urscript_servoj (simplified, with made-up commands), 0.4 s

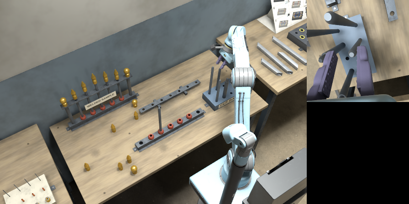R joints 30 33 -7 67 -11 117 19, 550 -235 273, 5 47 -88, 99 -10 0, 30. Torso joints 370. Base. Camera -380 672 1562, 55 -28 -79, -52 -85 -6
servoj([0.5238, 0.5801, -0.1301, 1.1660, -0.1888, 2.0360, 0.3299])
rq_move(148)
set_torso([0.370])
set_base([0.000, 0.000, 0.0000])

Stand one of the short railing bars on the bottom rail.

servoj([0.5350, 0.5991, -0.1333, 1.1604, -0.1817, 2.0272, 0.3244])
